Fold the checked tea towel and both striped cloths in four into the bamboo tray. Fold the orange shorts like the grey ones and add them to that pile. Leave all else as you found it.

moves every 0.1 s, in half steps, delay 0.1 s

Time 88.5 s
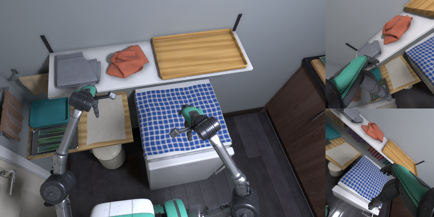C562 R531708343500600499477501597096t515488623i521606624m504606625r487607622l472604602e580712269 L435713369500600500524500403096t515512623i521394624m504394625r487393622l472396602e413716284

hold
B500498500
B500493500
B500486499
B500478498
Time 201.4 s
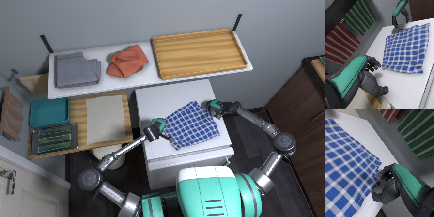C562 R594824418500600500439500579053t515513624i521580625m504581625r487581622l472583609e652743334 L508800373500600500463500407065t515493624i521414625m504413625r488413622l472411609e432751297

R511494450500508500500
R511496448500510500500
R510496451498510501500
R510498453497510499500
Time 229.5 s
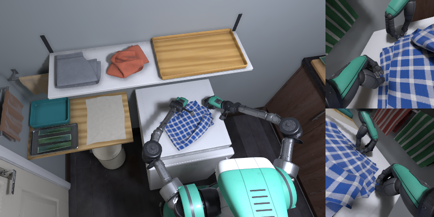C562 R589833434478595520428470563006t514537625i521557625m504558625r488558622l473560609e668751359 L545834428500600501452500412006t515464624i521443625m504443625r488442621l472440610e497770333

R489500514508512507500t500498500
R493500512505510506500 Li500499500r500502500l500502500
Rt501499500 Lt500494498i500503499m500501499r500505500l500505500
Lt501486496i500507498m500503499
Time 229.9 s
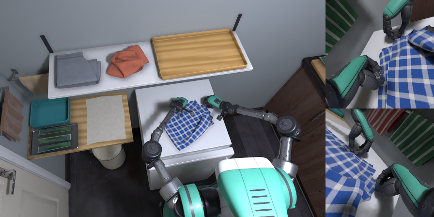C562 R588833437475593526435464567006t515536624i521557625m504558625r488558622l473560609e665749360 L545834428500600500452500412006t516464623i521443625m504443625r488443621l472441610e497770333

Lt502479492i499511496m500505498
Lt502484494
Rt500494500i500505500m500504500r500505500l500505500 Lt502490496i499506497m500502499l500499500
R500498500t500487500i500511500m500510500r500509500l500509500 L500500500t501501500i500499500m500495501r500494501l500494500
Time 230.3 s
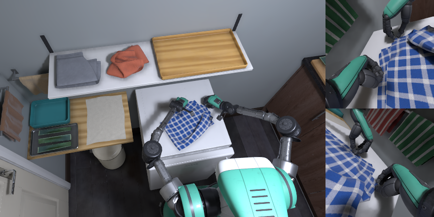C562 R588833437475593526435464567006t515536624i521557625m504558625r487558622l473560609e665749360 L545834427500600500452500412000t515454621i520446624m504447623r488447621l472445610e497770333

R500496500501498502500t500483500i500511500m500511500r500510500l500510500 L500496500t500515503i501490501m500489501r500488500l500489500
R500494500t500484500r500508500l500508500 L500494500t500521504i501486502m500486502r500484500l500486500
R500494500498500501500t500488500 L500492500i500485501m500489501
R500488500 L500486500t500510501i500493500l501493500
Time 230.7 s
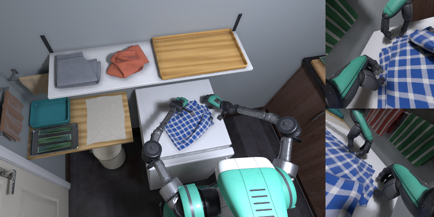C562 R588832437474593526434463566032t515522624i521568625m504569625r487569622l472571609e666750359 L545834427500600500452500412019t515469624i521435625m504435625r488434622l472433610e497770333

R500484500 L500482500i500498500
R500480500t500502500 L500482500
R499484498t500507500 L499484498
R499490498
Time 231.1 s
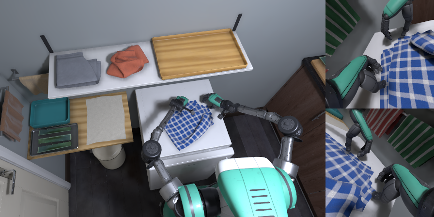C562 R588829437474593525435464566037t515518624i521569625m504569625r487570622l472572609e666747359 L545830428500600500452500412029t515475624i521430625m504431625r488430622l473428610e496768333

Rt500505500
hold
hold
R508496498t500495500i500506500m500506500r500505500l500506500 L499492498t500505500i500496500m500495500r500496500l500496500
R515490495499502498500t500489500i500512500m500511500r500511500l501508500 L497482495499498498500t500510500i500490500m500490500r500490500l500490500
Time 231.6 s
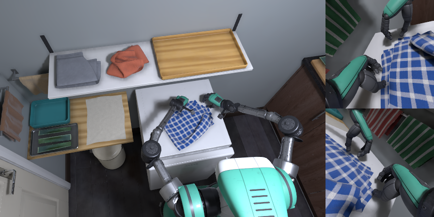C562 R588828437474593525435464566030t515524624i521569625m504569625r487570622l472572609e666746359 L545830427500600500452500412029t515475624i521430625m504431625r488430622l473428610e496768332

R522482491t500486500i500514500m500514500r500513500l500514500 L495470489t500515500i500486500m500486500r500487500l500486499
R526476485499504498500r500510500l500510500 L494462483500498500500r500489500
R536472483498506496500 L491454478500498500500m500494500r500494500
R541468478496506495500 L489450472t500502500l500498500
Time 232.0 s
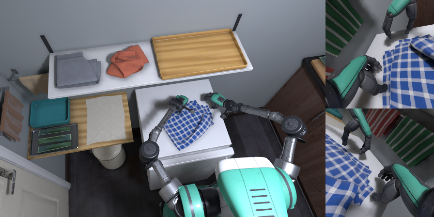C562 R592825435475594525435465568057t515511624i521583625m504583625r487583622l472586609e668742357 L544824425500600500453500412056t515489624i521417626m504418625r488417622l473415609e493766331

R543468475496506495500 L488452470500498500500e472470478
R542470473496506495500 L489458468500496500500
R539472470496504495500 L488466466497494499500
R536476469493502495500 L487472464497492499500
